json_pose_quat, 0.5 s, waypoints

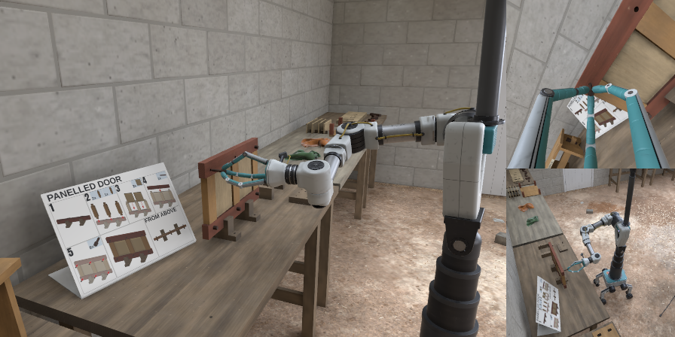R 651 326 1097, 97 23 -6, -6 -1 -100, 8, tips 0 -9 198, 8 5 199, -10 6 199. Base. Camera -79 1221 1439, 55 -79 -28, -82 -57 0
{"arm": {"position": [0.651, 0.326, 1.097], "rotation": [0.540, -0.569, 0.452, -0.424], "gripper": 0.008, "thumb": [0.000, -0.009, 0.198], "index": [0.008, 0.005, 0.199], "middle": [-0.010, 0.006, 0.199]}, "base": [0.000, 0.000, 0.000]}

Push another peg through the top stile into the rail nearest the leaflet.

{"arm": {"position": [0.665, 0.328, 1.097], "rotation": [0.538, -0.573, 0.451, -0.422], "gripper": 0.015, "thumb": [0.000, 0.008, 0.192], "index": [-0.014, -0.009, 0.188], "middle": [0.014, -0.010, 0.187]}}
